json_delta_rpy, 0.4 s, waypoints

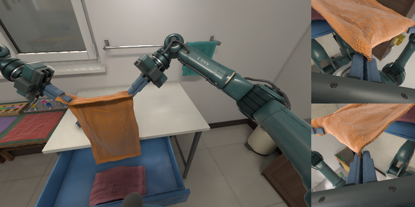R 484 11 1115, -29 74 -61, 1 -63 -77, 3. L 479 223 1106, -26 -74 -62, 1 -65 76, 3. Base. Camera 115 -13 1337, 79 -12 -60, -15 -99 0

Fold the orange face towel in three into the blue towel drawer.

{"right": {"position": {"x": -24.3, "y": 0.0, "z": -23.3}, "grip": 0.00}, "left": {"position": {"x": -23.9, "y": -0.3, "z": -24.4}, "rotation": {"roll": 0.1, "pitch": 0.0, "yaw": 0.0}, "grip": 0.00}, "base": {"forward": 0.0, "left": -0.2, "turn_left": 0.0}}
